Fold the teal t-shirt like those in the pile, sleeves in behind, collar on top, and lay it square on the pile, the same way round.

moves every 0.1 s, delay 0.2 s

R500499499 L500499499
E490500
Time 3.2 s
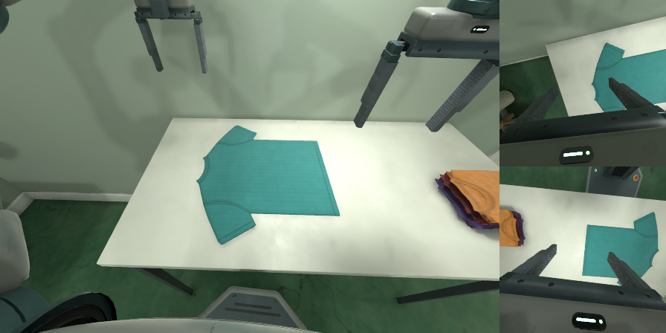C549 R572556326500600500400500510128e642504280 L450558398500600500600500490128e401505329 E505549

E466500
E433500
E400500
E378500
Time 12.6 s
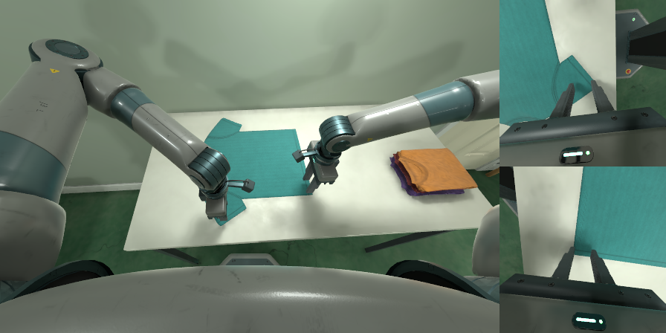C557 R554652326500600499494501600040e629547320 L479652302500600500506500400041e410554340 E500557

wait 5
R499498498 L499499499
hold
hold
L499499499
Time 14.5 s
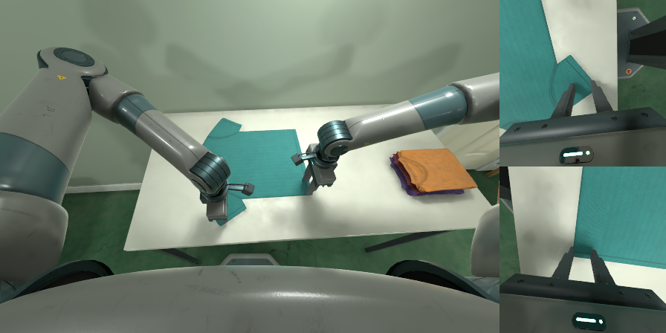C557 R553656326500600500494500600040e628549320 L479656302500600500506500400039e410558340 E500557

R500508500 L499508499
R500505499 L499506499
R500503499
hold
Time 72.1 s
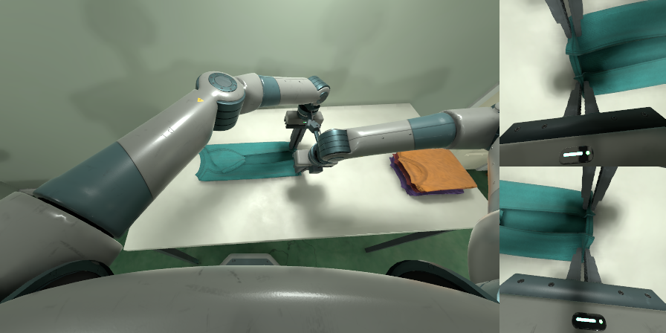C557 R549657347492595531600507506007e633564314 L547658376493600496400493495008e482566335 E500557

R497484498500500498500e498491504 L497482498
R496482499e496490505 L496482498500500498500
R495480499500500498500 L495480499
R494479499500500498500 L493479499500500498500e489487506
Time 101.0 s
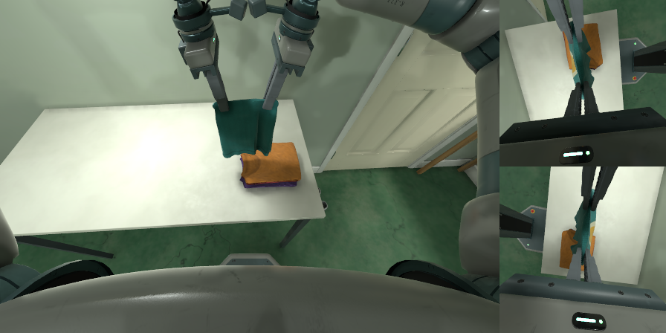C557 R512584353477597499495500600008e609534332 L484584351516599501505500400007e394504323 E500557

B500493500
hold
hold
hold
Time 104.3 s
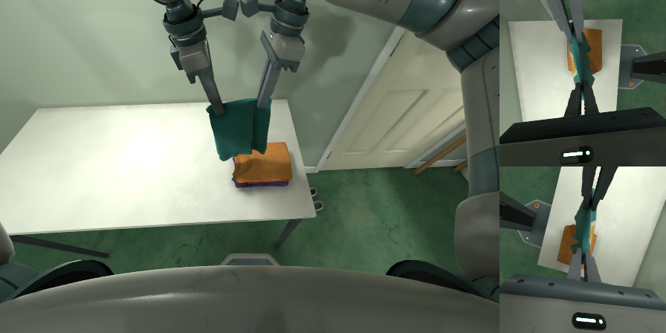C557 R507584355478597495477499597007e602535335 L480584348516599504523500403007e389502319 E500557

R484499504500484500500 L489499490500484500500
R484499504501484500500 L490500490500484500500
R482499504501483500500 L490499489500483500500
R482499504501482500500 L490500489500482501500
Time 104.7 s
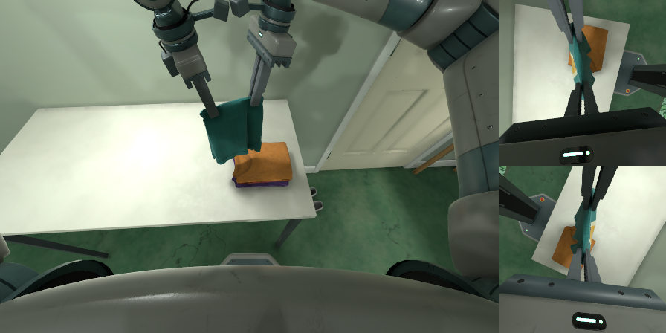C557 R502584357479597491459500591007e594536338 L477584345516598507541500409007e386499315 E500557

R480500504500482500500 L490499489500481501500
R480500504500481500500 L491500489500481500500
R479500503500481500500 L492500489500481500500e498491492
R479500503501480500500 L492500489500481500500e500490492
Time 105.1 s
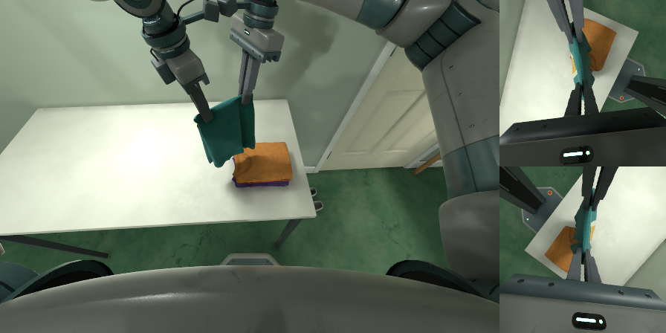C557 R495584359482597487440500580007e584537341 L473584342513599511561501420007e385496312 E500557

R478500502501480500500 L492500489500480500500e501490493
R477501501501480500500 L491501489500480500500e500492494
R475502500500480500500 L491502489500480500500e501493495
R474504500500480500500 L491503490500480500500e502493495
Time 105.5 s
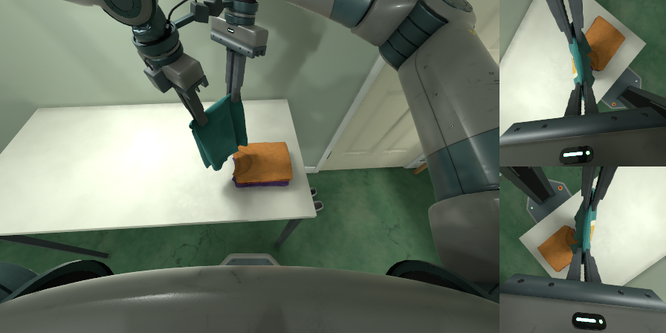C557 R487585360486597483422500562007e573537343 L470585338510599514578500438007e384492308 E500557

R475505500501480501500 L493504490499480500500
R477505499501480501500 L494505491499480500500
R479506499501481500500 L496506492500481500500
R482506499501483500500 L498507493500483501500
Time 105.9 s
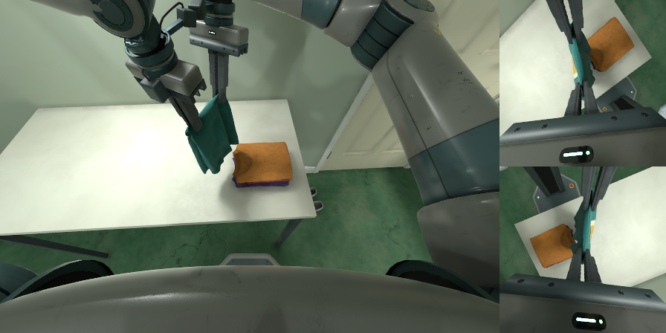C557 R478587361491597479408500540007e560538344 L466586335507599515591500459007e385489307 E500557

R485507499501484500500 L500507495500484501500
R489507499501485500500 L502507496500485500500
R492507499500487500500 L505507497500487500500
R494508499500488500500e486498498 L505508497500488500500
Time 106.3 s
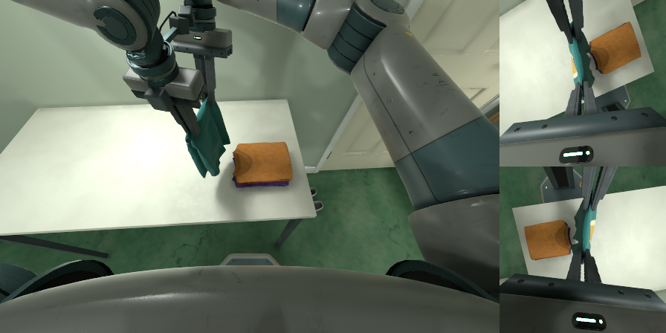C557 R471589361495597478402499519007e551539343 L465589333503599517598501480007e388488308 E500557

R495510499500490500500e489496498 L506510498500490500500
R497510499500491500500e492496498 L506511498500491500500
R497510499500492501500e493501499 L505511499500492500500
R498510499500493501500 L504510499500493500500
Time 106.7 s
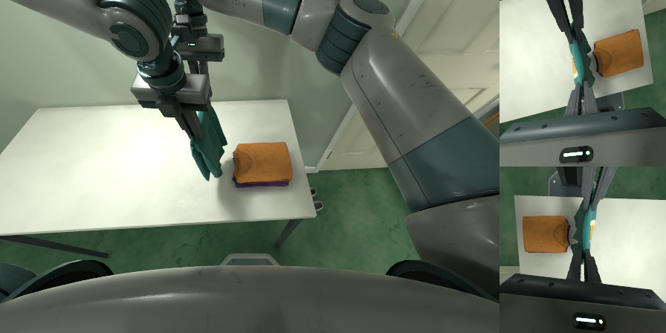C557 R468593361499597478400500505007e547538343 L467593333501599517600500495007e393487311 E500557

R498509499500494500500 L504508499500494500500
R499507499501495500500 L503507499500495500500
R500504499 L503504498
hold
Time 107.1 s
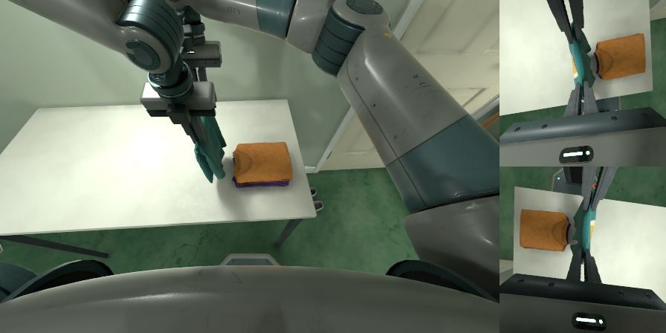C557 R467597361500597477400499497007e544540343 L468597333499599517600500503007e396488313 E500557

hold
L501499499
hold
hold
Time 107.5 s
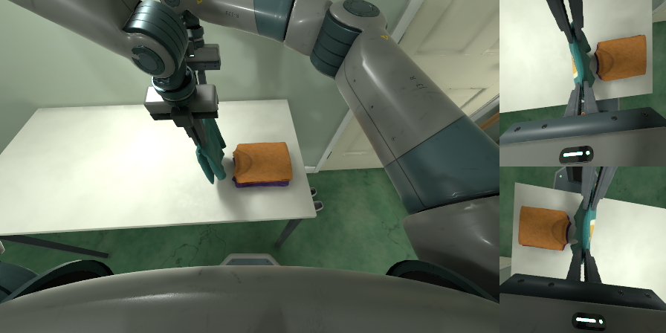C557 R467598361501598478400499495007e545540343 L468598333499599517600500505007e397488314 E500557

hold
hold
R502499499 L502499499
hold
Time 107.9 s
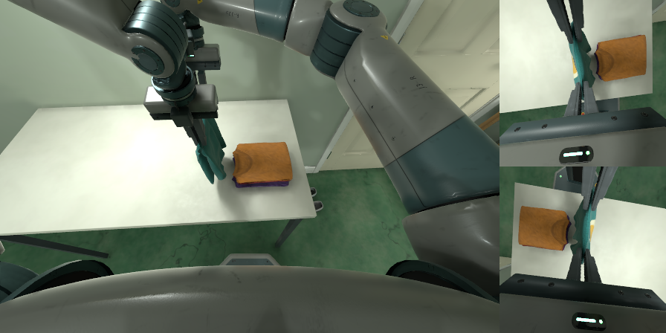C557 R467598361501598478400499495007e545540343 L468598333499599517600500505007e396488314 E500557

hold
hold
hold
hold
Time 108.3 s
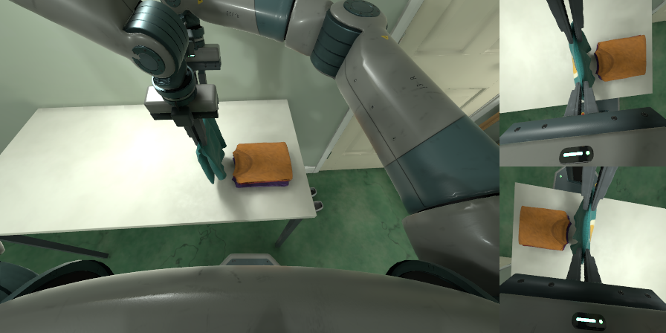C557 R467598361500598478400499495007e545540343 L468598333499599517600500505007e397488314 E500557

hold
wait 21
R502502499 L502503498e504500502
R503506499 L503507498
R504510499499499501500 L504510499
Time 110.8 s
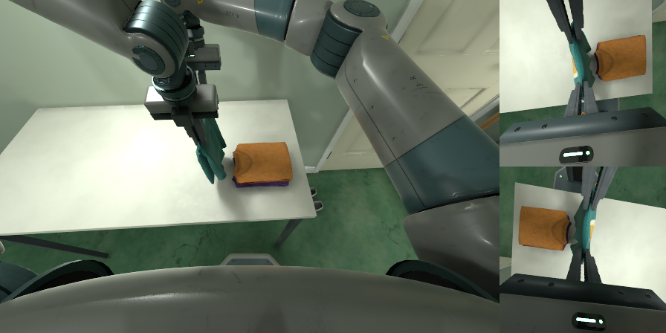C557 R467598361501598478400499495007e545540343 L469598333499599517600500505007e397488314 E500557

R505512499 L505512499500500501500
R507513499 L506513499
R508513499500500501500 L508513499500500501500
R510509499 L511509499500499501500
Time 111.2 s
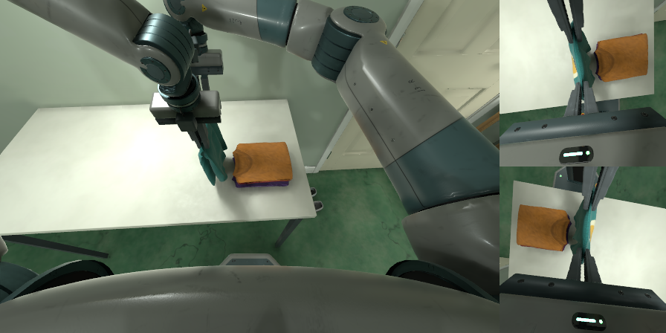C557 R468603361500597477400499494007e547543343 L470602333498599517600501505007e400489317 E500557

R513505500 L513505499
R518502500500500502500 L517503499500500502500
R521501500 L521502500
R526501500500500502500 L526501500500500502500
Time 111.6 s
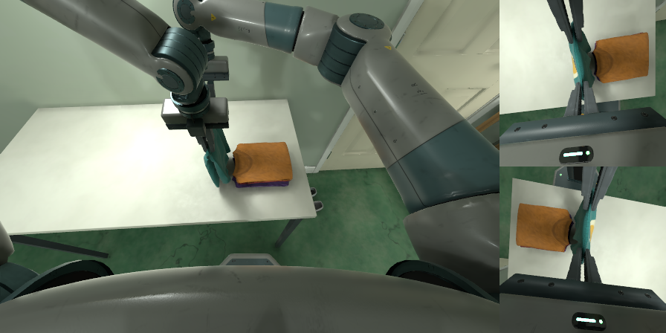C557 R472605361499597477400497495007e552545344 L474605333497599517600503505007e407491320 E500557

R528500501500500502500 L529500501
R529500501500500502500 L528500500500500502500e536499509
R528500500500500502500 L528501500500500502500
R526501500500499503500 L526501500500500503500
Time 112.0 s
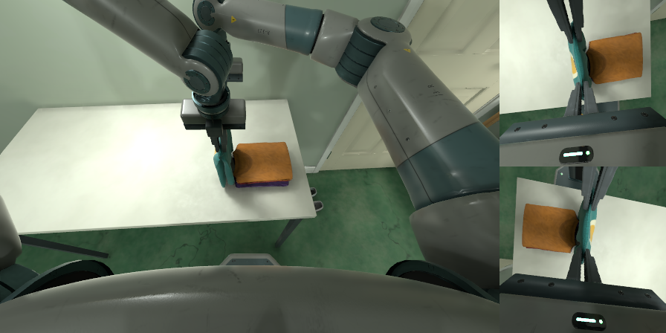C557 R482606362496597477400495495007e563547344 L483606333494599516600505505007e418490324 E500557

R525502500500499503500 L525502500500500503500
R524502500499500504500 L524502500500500504500
R523503500499500504500 L524503500500500504500
R523503500499500505500 L523503500500500504500
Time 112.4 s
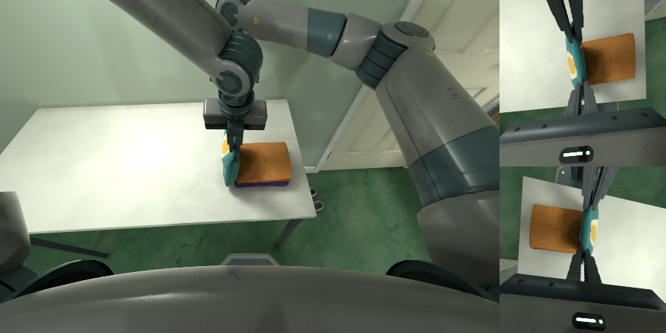C557 R491607362492597477401491495007e574549343 L492607334490598516599509505007e431490327 E500557

R521503500500500505500 L521503500500500504500
R520503500500500504500 L519503500500500504500
R518504500500499504500 L518504500500500504500
R517504500500499504500 L517505500500499504500
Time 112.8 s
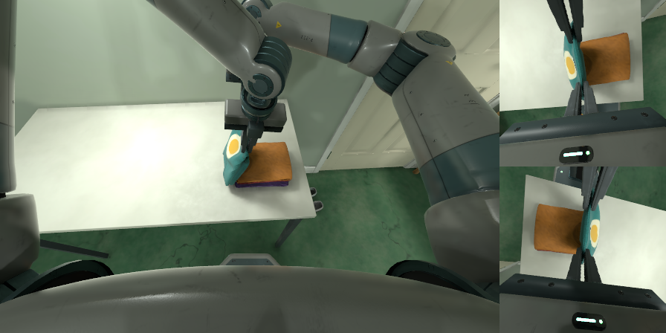C557 R498608362486596477401485495007e584552342 L500608334485598516599515505007e442492328 E500557

R516505500500500504500 L516505500500499504500
R514505500500500504500 L514505500500500504500
R512505499499500504500 L512505499500500504500e523506501
R510504500 L510505499500500503500
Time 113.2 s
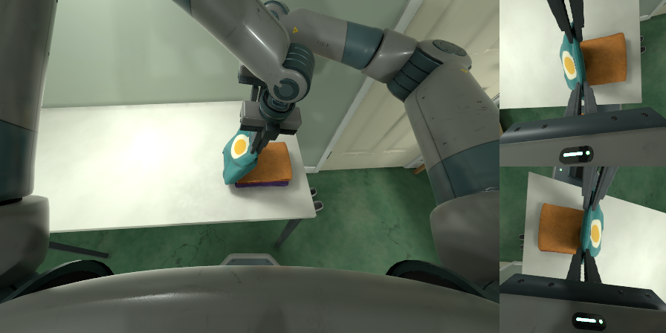C557 R504611363482595477402480495007e592555339 L506610335479597515598520505007e452495329 E500557

R509504500500500503500 L508504499500500503500
R507503500 L507503499
R505503499500500502500 L505503499500500502500
L503501499
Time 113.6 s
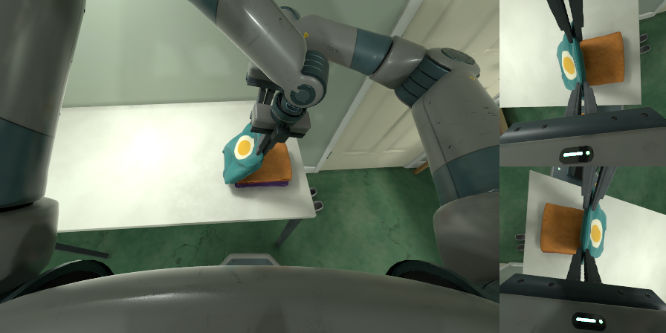C557 R508612363478595476403476495007e597557338 L510612335476596515597524505007e458496329 E500557

R501500499
hold
L499499499
hold
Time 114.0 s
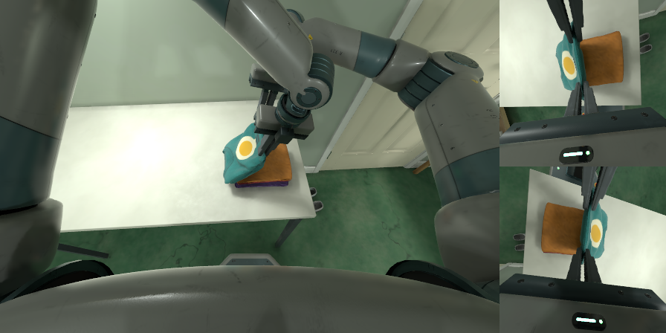C557 R509613363477594476403475495007e598558337 L511613335475596515597525505007e460497329 E500557

hold
hold
R498499499 L498499499
hold
hold
R498499499
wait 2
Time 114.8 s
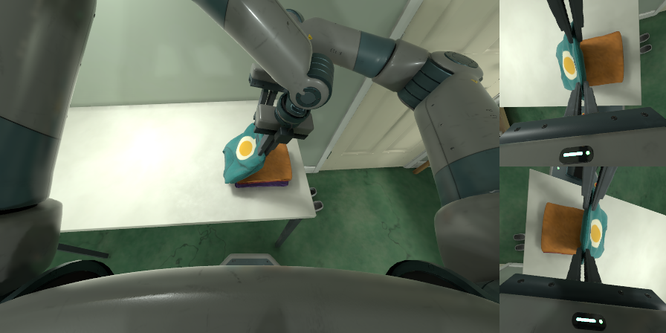C557 R509613363477594476403475495007e597558337 L510613335475596515597525505007e460497329 E500557

hold
R502500499500500501500 L501501499
R504501499500500502500 L504502499500500501500
R507503499500500503500 L507504499500500503500
R509504499500500503500 L509505499500500504500
R511506499500500504500 L511506499500500504500
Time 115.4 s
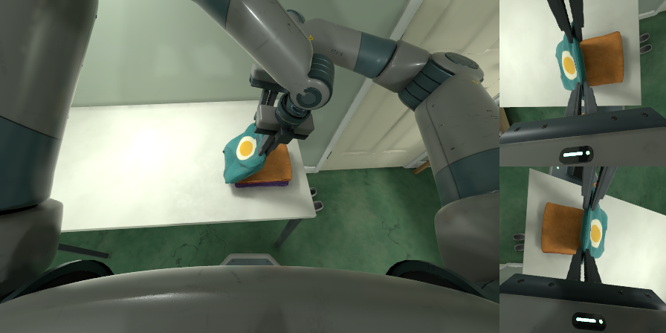C557 R510614363476594476404474495007e600559336 L511613335474595515597525505007e462498329 E500557

R513508500500500505500 L512507499500500504500
R514509500500500505500 L513509499500500505500e521520504
R515510500500500505500 L514510500500500505500e519529508
R515511500500500505500 L516512500500500505500e517537511
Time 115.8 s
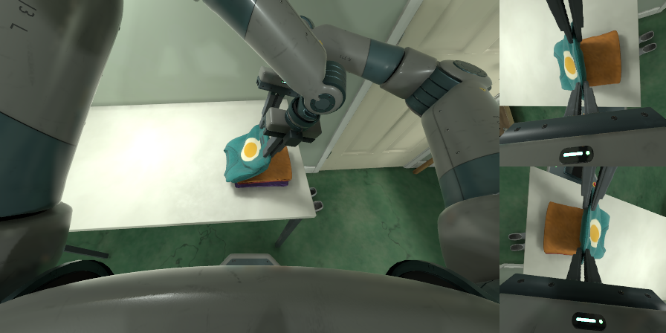C557 R514616363471593476405469495007e606562333 L516616335469594515595531505007e470502329 E500557

R515513500500500506500 L516513500500500506500e517538510
R515514500500500506500 L515514500500500506500e519540508
R515515500500500506500 L515515500500500506500e519539506
R515515500500500506500 L514516500500500506500e518541505
